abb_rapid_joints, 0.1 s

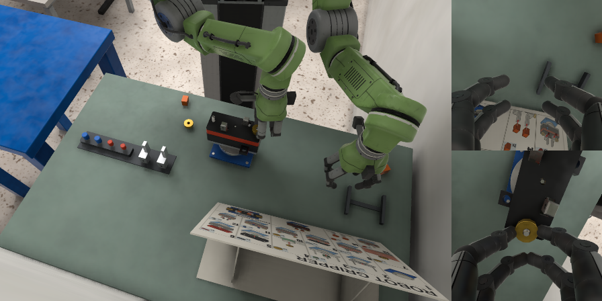R joints -47 -16 47 81 122 146 -15, 331 73 928, 0 0 -100, -100 -8 0, 22, tips 18 -19 147, 18 19 147, -18 6 142, -18 -5 142. L joints 10 -12 42 80 125 141 25, 455 264 910, 0 0 -100, 0 100 0, 42, tips 18 29 146, 18 -29 147, -18 -29 146, -18 29 146. Torso joints 800. Base. Camera 770 -7 1603, -48 -2 -88, -4 100 -1
T_ROB_R: MoveAbsJ [-47.3,-16.3,47.3,80.7,121.6,145.7,-15.5], vmax, fine, tool0;
T_ROB_R: g_MoveTo 21.6;
T_ROB_R: Set_thumb [18.1,-18.6,146.8];
T_ROB_R: Set_index [18.4,19.0,147.1];
T_ROB_R: Set_middle [-18.4,5.6,142.3];
T_ROB_R: Set_ring [-18.4,-4.6,142.4];
T_ROB_L: MoveAbsJ [10.0,-12.0,41.6,80.1,125.3,141.2,25.1], vmax, fine, tool0;
T_ROB_L: g_MoveTo 42.0;
T_ROB_L: Set_thumb [18.5,28.9,146.3];
T_ROB_L: Set_index [18.4,-29.1,146.6];
T_ROB_L: Set_middle [-18.4,-28.8,146.2];
T_ROB_L: Set_ring [-18.4,28.8,146.2];
Set_torso [800.3];
Set_base [0.0,0.0,0.0];

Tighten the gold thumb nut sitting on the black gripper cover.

T_ROB_R: MoveAbsJ [-47.1,-15.0,45.5,81.6,120.9,146.6,-7.5], vmax, fine, tool0;
T_ROB_R: g_MoveTo 7.1;
T_ROB_R: Set_thumb [18.4,5.4,135.8];
T_ROB_R: Set_index [18.4,-14.9,130.1];
T_ROB_R: Set_middle [-18.4,-12.4,132.3];
T_ROB_R: Set_ring [-18.4,13.4,132.3];
T_ROB_L: g_MoveTo 42.3;
T_ROB_L: Set_thumb [18.5,29.1,146.4];
T_ROB_L: Set_index [18.4,-29.2,146.1];
T_ROB_L: Set_middle [-18.4,-29.2,146.3];
T_ROB_L: Set_ring [-18.4,29.2,146.3];
Set_base [0.1,-0.1,0.0];
